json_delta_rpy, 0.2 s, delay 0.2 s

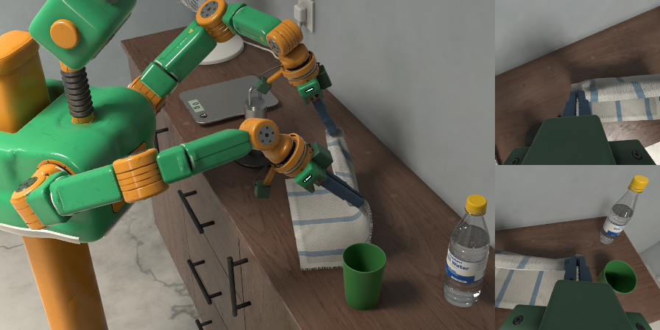R 552 73 948, 63 35 -69, 47 -88 -2, 4. L 442 283 946, 35 19 -92, 46 -89 -1, 4. Camera 791 -894 1743, -34 74 -59, 92 38 -5

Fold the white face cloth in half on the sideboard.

{"right": {"position": {"x": -0.4, "y": 0.0, "z": 0.2}, "grip": 0.00}, "left": {"position": {"x": -0.2, "y": 0.2, "z": 0.0}, "rotation": {"roll": 0.0, "pitch": 0.1, "yaw": 0.5}, "grip": 0.03}}
